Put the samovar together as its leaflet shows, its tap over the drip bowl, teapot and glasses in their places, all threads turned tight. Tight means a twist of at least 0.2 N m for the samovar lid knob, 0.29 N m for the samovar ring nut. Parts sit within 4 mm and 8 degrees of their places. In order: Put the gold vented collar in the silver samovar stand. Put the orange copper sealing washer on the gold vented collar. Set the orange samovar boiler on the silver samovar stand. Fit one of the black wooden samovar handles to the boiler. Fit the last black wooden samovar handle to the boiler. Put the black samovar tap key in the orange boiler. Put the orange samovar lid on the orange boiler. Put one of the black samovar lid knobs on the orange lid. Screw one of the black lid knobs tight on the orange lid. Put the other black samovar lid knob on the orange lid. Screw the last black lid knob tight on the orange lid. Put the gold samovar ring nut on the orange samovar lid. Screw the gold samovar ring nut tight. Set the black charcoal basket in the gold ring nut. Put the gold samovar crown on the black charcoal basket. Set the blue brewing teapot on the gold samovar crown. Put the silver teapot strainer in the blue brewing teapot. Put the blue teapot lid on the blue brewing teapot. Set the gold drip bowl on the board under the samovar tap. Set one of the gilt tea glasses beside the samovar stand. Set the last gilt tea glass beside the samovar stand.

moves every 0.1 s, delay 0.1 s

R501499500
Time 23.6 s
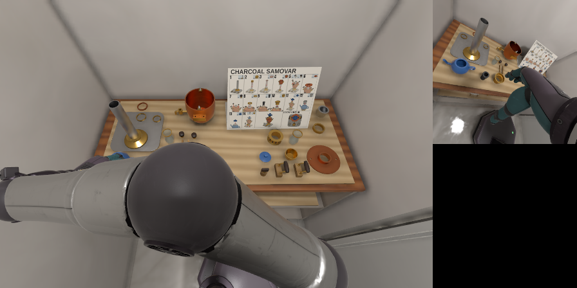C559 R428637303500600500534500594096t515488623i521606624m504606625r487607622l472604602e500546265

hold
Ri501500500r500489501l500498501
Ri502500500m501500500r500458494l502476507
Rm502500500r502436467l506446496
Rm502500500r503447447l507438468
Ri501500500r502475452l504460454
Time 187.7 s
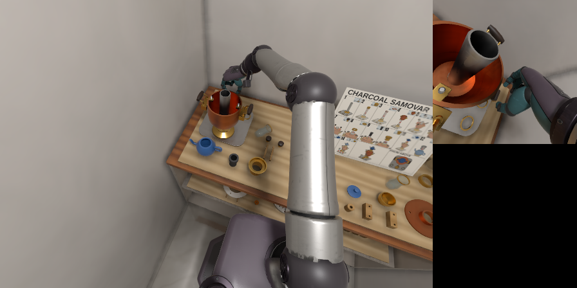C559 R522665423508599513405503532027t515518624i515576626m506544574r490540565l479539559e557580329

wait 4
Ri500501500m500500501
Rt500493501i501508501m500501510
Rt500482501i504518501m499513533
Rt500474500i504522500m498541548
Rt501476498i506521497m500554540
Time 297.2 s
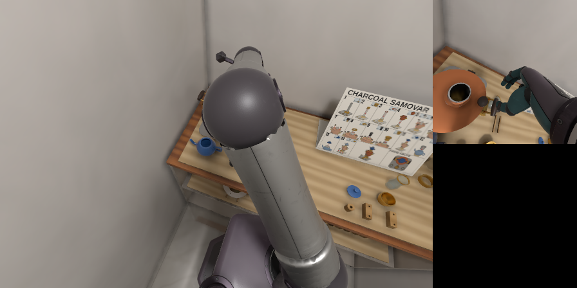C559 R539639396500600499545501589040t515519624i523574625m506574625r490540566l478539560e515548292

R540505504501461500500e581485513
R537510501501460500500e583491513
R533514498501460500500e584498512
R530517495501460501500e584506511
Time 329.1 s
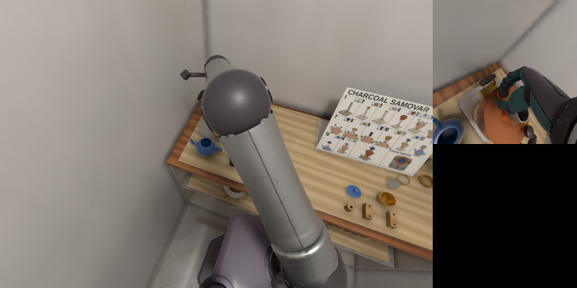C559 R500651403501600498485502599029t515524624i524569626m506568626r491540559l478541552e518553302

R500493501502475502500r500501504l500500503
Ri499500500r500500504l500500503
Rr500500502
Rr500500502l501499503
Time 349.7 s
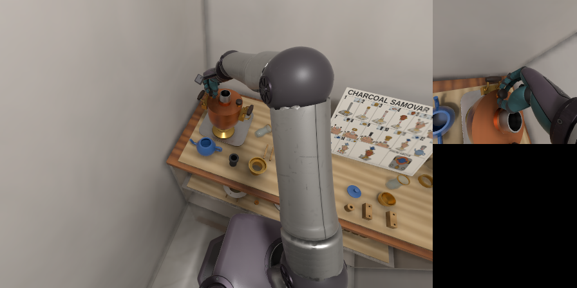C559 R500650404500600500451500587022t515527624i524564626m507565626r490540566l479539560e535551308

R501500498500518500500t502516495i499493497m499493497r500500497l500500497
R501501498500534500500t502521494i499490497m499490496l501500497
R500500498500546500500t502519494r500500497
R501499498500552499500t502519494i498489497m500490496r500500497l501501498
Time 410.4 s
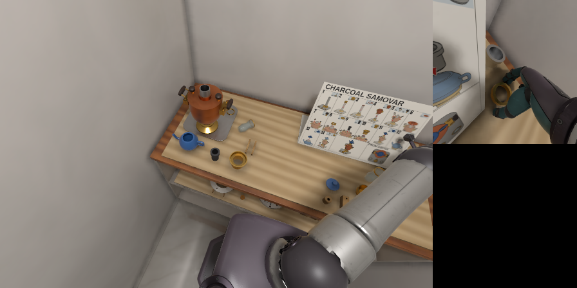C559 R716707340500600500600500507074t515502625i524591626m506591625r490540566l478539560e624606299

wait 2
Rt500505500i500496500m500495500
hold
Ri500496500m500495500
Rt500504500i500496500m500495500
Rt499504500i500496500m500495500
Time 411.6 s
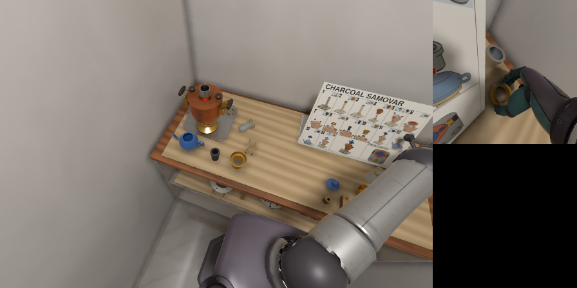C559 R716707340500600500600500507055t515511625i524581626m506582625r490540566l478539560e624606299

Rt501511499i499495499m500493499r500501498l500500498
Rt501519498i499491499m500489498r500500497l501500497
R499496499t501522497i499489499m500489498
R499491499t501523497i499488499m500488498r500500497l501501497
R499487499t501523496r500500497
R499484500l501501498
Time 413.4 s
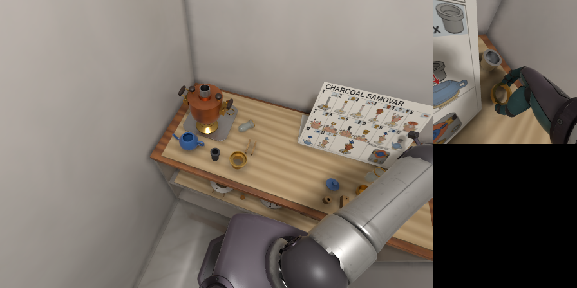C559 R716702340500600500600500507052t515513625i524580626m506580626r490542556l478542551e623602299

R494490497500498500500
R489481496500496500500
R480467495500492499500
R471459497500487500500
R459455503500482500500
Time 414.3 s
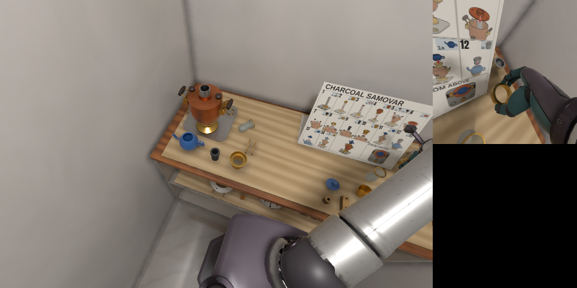C559 R698683342501600500594499534052t515513625i524580626m506580625r490542556l478542551e616574294

R432482526500472501500
R431484526500474501500
R432484525500478500500
R437484523500484500500
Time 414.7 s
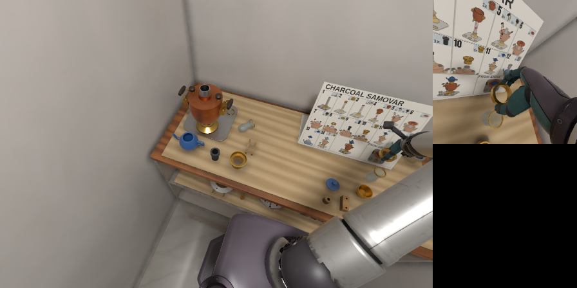C559 R676677350500600500578500563052t515513625i524580626m506580625r490542556l478542551e612562287

R444485520500490500500
R455487515
R466489510
R480492505
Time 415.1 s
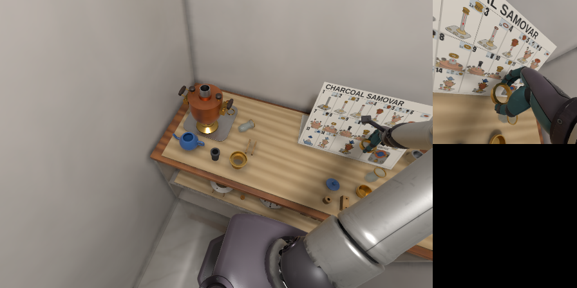C559 R657672357501600500568499573052t515513625i524580626m506580625r490542556l478542551e602554289

hold
R497498500
R499499499500500501500
hold
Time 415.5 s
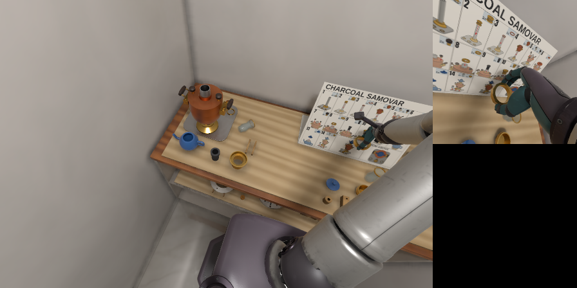C559 R652670358500600500568500574052t515513625i524580626m506580625r490542556l478542551e598552291

R500499499
hold
B500504500
B500515500
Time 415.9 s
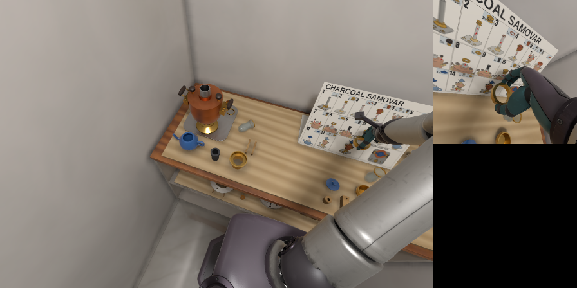C559 R652670358500600500568500574052t515513625i524580626m506580625r490542556l478542551e599552290

B500530500
B500545500
B499554500
R498498500500500499500 B499558500
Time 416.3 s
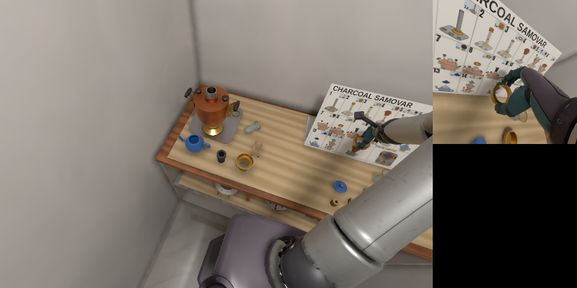C559 R651670359499600500568500574052t515513625i524580626m506580625r490542556l478542551e597552291

Rt503523496r500501500 B499557501
B500551501
B500540500
B500525500
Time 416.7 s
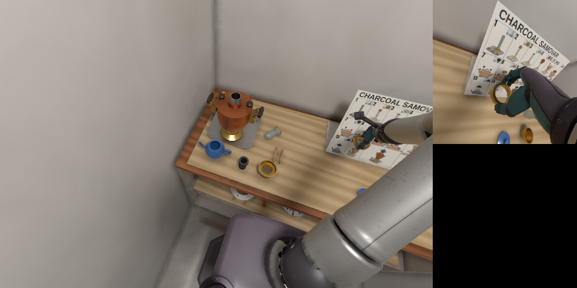C559 R652670358500600500568500574052t516513625i524580626m506580625r490543556l478542551e599552290

B500510500
Rt500523496
hold
hold
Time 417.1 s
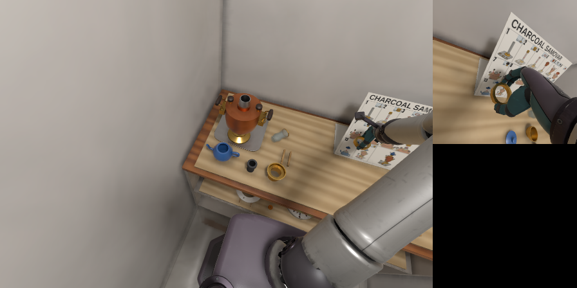C559 R652670358500600500568500574052t516513625i524580626m506580625r490543556l478542551e599552290

hold
hold
hold
hold
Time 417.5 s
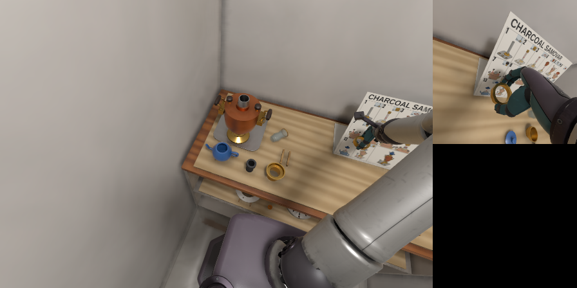C559 R652670358500600500568500574052t515513625i524580626m506580625r490543556l478542551e599552291

R491494502
R481488505
R466479510500499500500
R454473514500498500500
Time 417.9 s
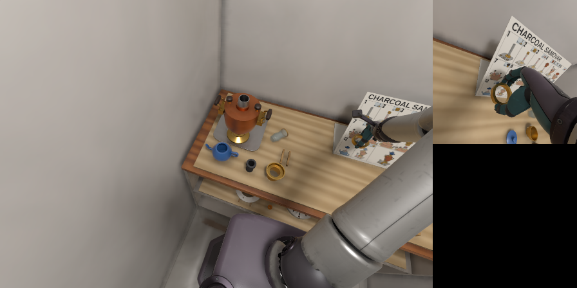C559 R648668359500600500568500574052t515513625i524580626m506580625r490543556l478542551e596550291

R444467517500493500500
R438463518500488500500
R436461518500482500500
R437459519500478500500
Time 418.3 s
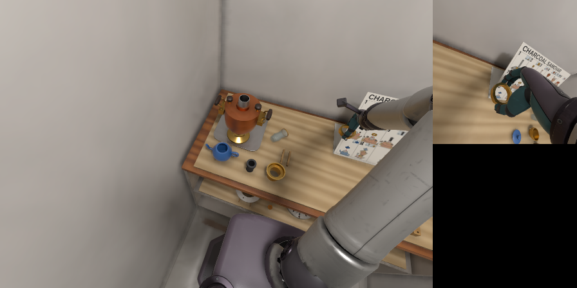C559 R630657365500600500561500579052t515513625i524580626m506580625r490543556l478542551e584543290

R439457520500475500500
R439456521500473501500
R439456522500471501500
R437459522500469501500
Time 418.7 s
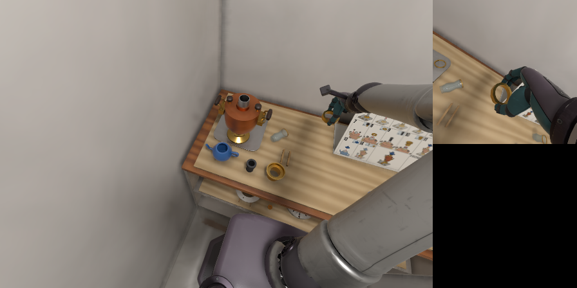C559 R609643372500600500536500593052t515513625i524580626m506580625r490543556l478542551e582537279

R434466522500467500500
R431474522500467500500
R428482521500467501500
R426489521500468501500e522516516
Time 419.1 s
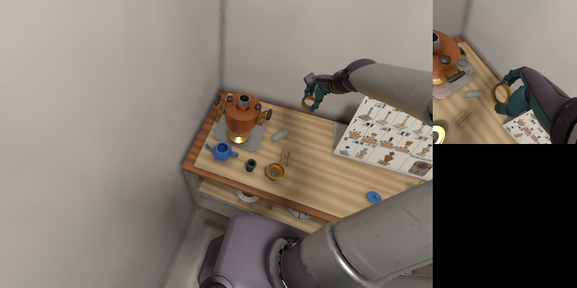C559 R587633379501600500499500600052t515513625i524580626m506580625r490543556l478542551e587537274

R425496519500469501500
R425501518500470501500
R425505517500472501500
R426508516500475501500
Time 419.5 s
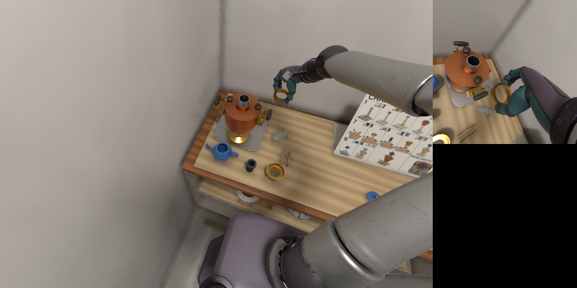C559 R561632385501600499464501593052t515513625i524580626m506580625r490543556l478542551e593542281

R431512515501479500500
R439514512501483500500
R453516509501488500500
R467515506500492501500
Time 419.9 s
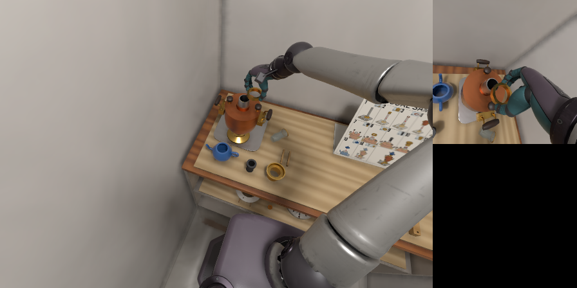C559 R539636390501600500443501582052t515513625i524580626m506580625r490543556l478542551e592549294

R482511502
R492505500
hold
R500499498501500500500
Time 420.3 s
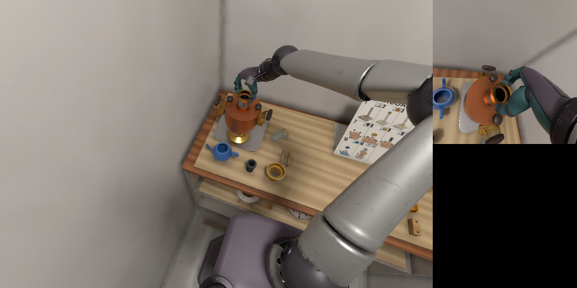C559 R532640391500600499438501579052t515513625i524580626m506580625r490543556l478542551e590552300

hold
hold
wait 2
Rt500522496
R502499498
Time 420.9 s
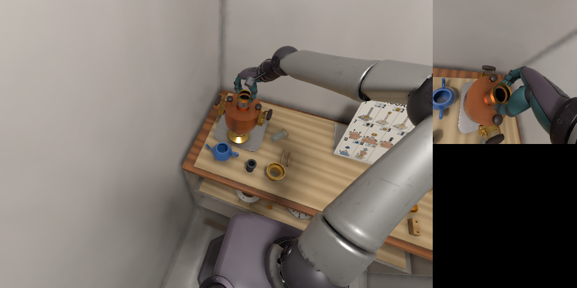C559 R532640391500600500439500579052t515513625i524580626m506580625r490543556l478542551e589552300

hold
hold
hold
hold
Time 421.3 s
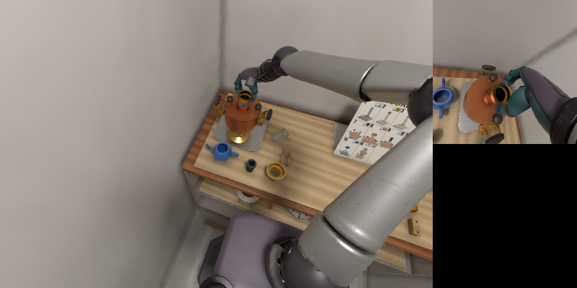C559 R533640391500600500438500579052t514513624i524580626m506580625r490543556l478542551e590552300

hold
hold
R501498499
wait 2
R500501499
R499504500
R499506500
R500507500
R501507499
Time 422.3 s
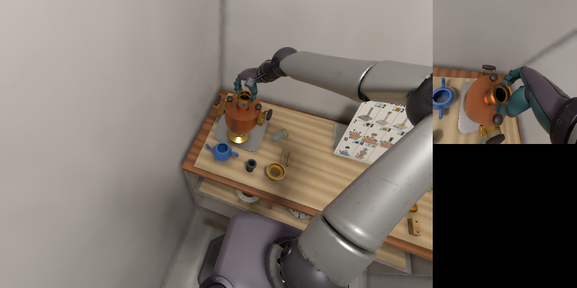C559 R532641392500600500438500579052t514513624i524580626m506580625r490543556l478542551e590553300

R501508498
R501510498
R501511498t502523496
R500510499
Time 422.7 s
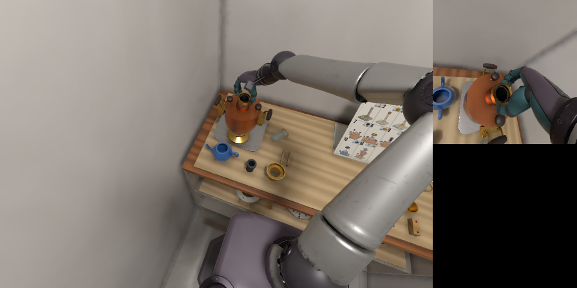C559 R532644392500600500438500579052t514513624i524580626m506580625r490543556l478542551e590554302

R500508499
R500505499
hold
hold
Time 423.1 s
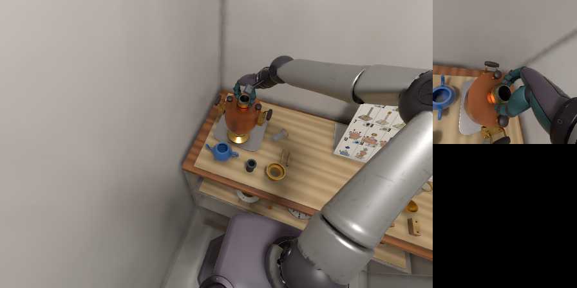C559 R532648392500600500438500579052t515512624i524580626m506579625r490543556l478542551e590555303

hold
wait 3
R500500498500515500500
R500501498499529500500
R501500498500541500500
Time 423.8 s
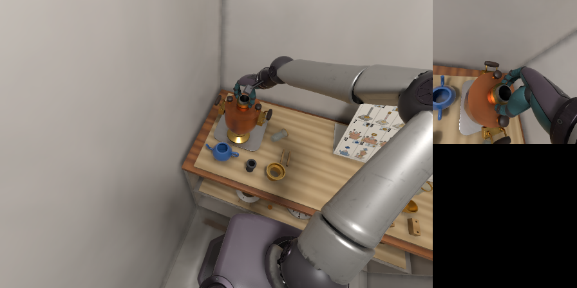C559 R532648392500600500441500581052t515512624i524579626m506579625r490543556l478542551e588554303

R501500499500544500500e412466488
R502499499500546499500e414477489
R502499499500547499500
R502499499501550499500t504523496
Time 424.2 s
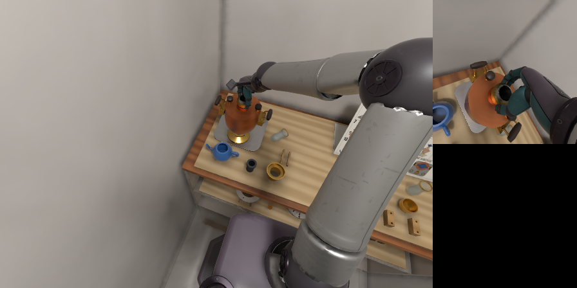C559 R532648392500600499485501599052t514512624i524579625m506580625r490543556l478542551e562542299

R502499499501553499500e428504497
R502499499501558499500
R502499499501563499500
R502499499501567499500
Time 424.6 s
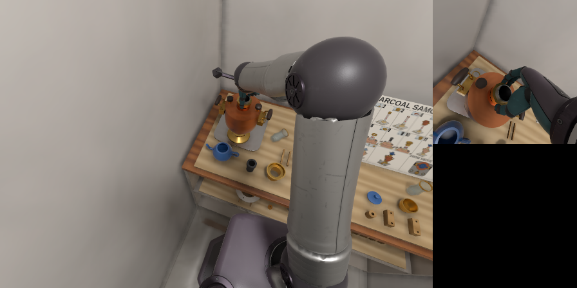C559 R533648392499600499543501590052t515512624i524579625m506579625r490543556l478542551e538542297

R501499499500568499500
R501499498500555499500
R500499498500534499500
hold
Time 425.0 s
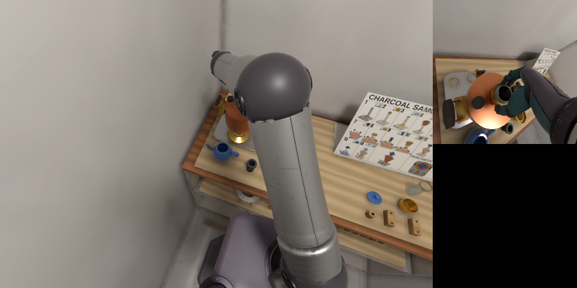C559 R533648392499600500593501538052t515511624i524578626m506578625r490543556l478542551e525551303

hold
hold
hold
Rt502517498i499493499m500493498
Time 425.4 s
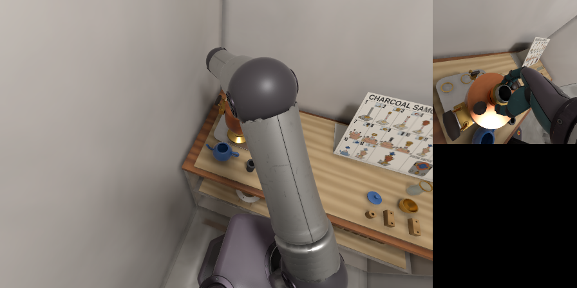C559 R533648392500600500597500526052t515512624i524579626m506579625r490543556l478542551e523553305

R501498499500496500500t500505500i500498500m500498500
R501498499500478500500t500499500i500501500m500501500
R501498499500457500500t500496500i500503500m500503500
R500498498500441500500t500495500i500507500m500506500
R501499497500435500500t499495500i500508500m500508500r500500503l500499501
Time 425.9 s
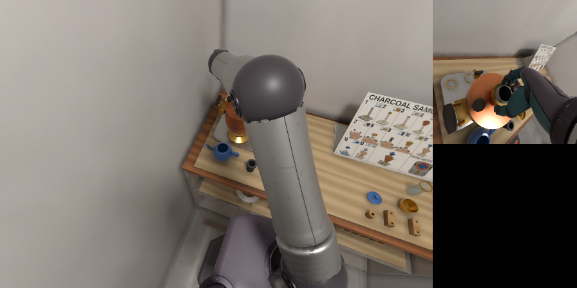C559 R533647392500600500589500545056t516509624i524580626m506580625r490543556l478542551e525550302

R500499497500436500500t499498500i500505500m500505500r500498506l501498505
R500500498500439500500r500498504l500498504
R500499498501444501500t500502500r500498506l501499506
R500499498501448501500
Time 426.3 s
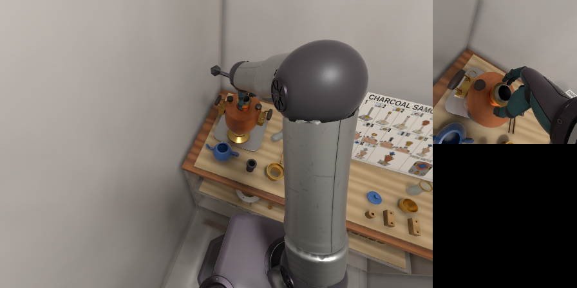C559 R533648392500600499537501593067t515505624i524587626m506587625r490542561l478540555e538541297

R501498499501452501500r500499504l501500504e581506507
R501498499501453501500r500500502l500500502e585516509
R501497500501454501500
R500496500501454502500r500500501
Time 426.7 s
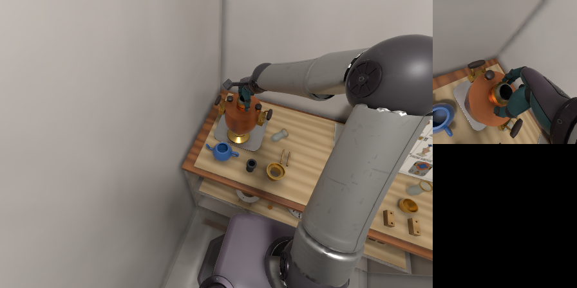C559 R533648391501600499480502598065t515507624i524587626m506587625r490540565l479539559e563542299

R501495500501464502500
R502495500501478502500
hold
hold
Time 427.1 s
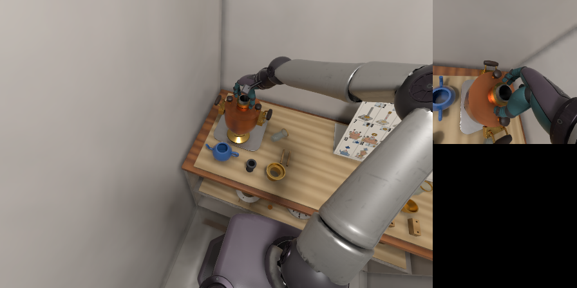C559 R532647391501600500440501580065t515507624i524587626m506587625r490540566l478539559e586553302

hold
hold
Rt500505500i500496500m500495500
hold
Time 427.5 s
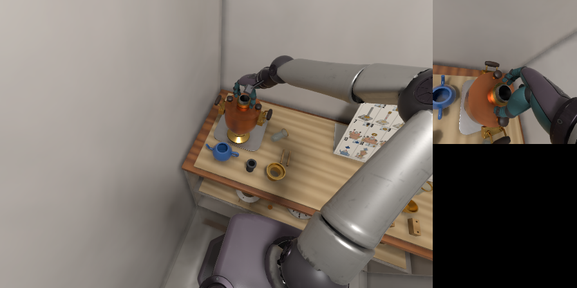C559 R532647391500600500438500579065t515507624i524587626m506587625r490540566l478539559e588554302

R501499499500501500500t500505500i500496500m500495500
Rt500504500i500496500m500495500
R501499499500501500500t500504500i500495500m500499500
R500500498500504500500t500499500
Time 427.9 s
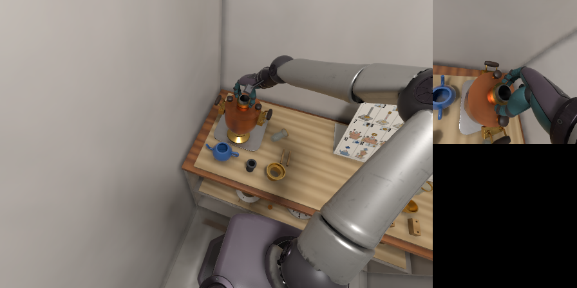C559 R532647392500600500439500579055t515511624i524582626m506582625r490540566l478539559e588554302

R500500498500516500500t500507499i499497499m500496499r500500499
R500501498500530500500t501515498i499494499m500492498r500500497l500500498
R500500498500540500500t502523497i499490499m500489498l501500497
R500498498501545500500t503521497r500500497e411469488
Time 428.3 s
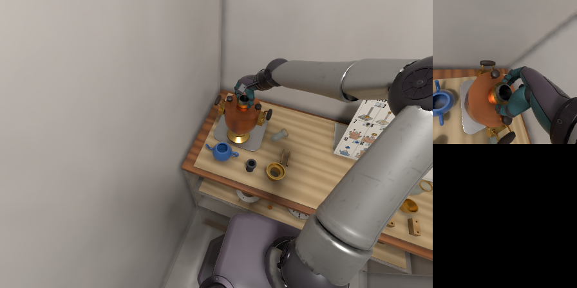C559 R532648391500600499457501590052t514513624i524581625m506581625r490540564l478539558e580549301

R500498498501546500500t503522497i499488499m500488498r500500497l501501498e415480489
R501498499501547500500r500500497l501500498
R501498499501549499500t504521497r500500497l500500498
R501498499501552499500
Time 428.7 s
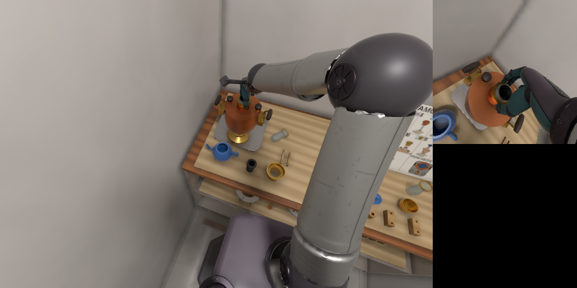C559 R533648391499600499508501600051t514514624i524581625m506580625r490540561l479540555e553540297

R500498500501557499500r500500497l500500498e438514504
R500498500501562499500
R501498500501566498500t503523496i498489499l500501498
R500498499500568498500r500501498l500501498
